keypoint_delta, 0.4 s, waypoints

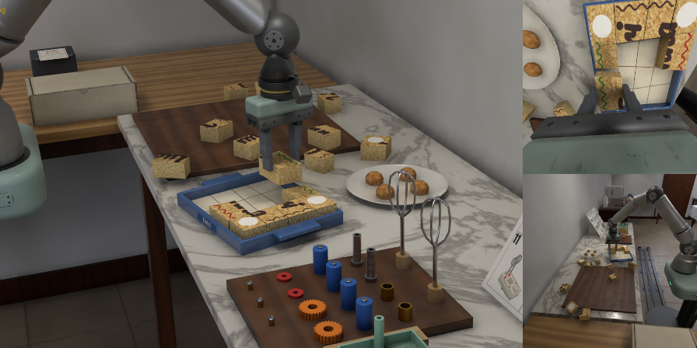R 10 560 1404, 0 100 0, -86 0 -51, 45. Base. Camera 1441, -2 38 92, 100 5 0

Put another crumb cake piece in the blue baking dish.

R500519499497500498505500503 B500500500
